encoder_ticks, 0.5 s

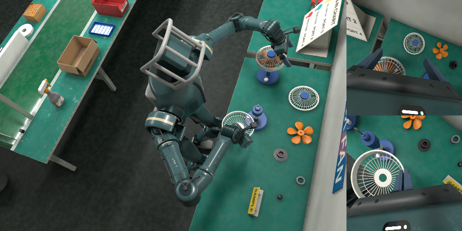R joints 106 51 -103 131 -97 59 32, 393 -97 197, 29 36 -89, 78 -63 0, 2. L joints 58 61 -30 114 -116 102 41, 490 348 275, 50 6 -86, 11 -99 0, 110. Torso joints 385. Base. Camera 466 -595 1463, -32 36 -88, 92 34 -20
3257,2633,876,3540,946,2721,2409,2,2703,2747,1702,3348,730,3211,2517,110,385,0,0,2048

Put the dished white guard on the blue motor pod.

3312,2535,936,3497,1080,2738,2343,0,2704,2747,1702,3347,731,3212,2517,110,384,0,0,2048
